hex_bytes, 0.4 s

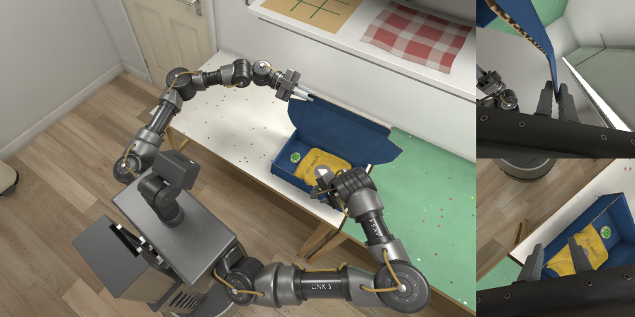R 279 888 377, -17 95 25, -47 -30 83, 40. L 258 721 688, 85 6 -52, 41 -70 59, 11. Base. Camera 1060, -1 86 51, 100 1 0

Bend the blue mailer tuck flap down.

800800800800800800A1F8197668057947FCB34EC6800800800
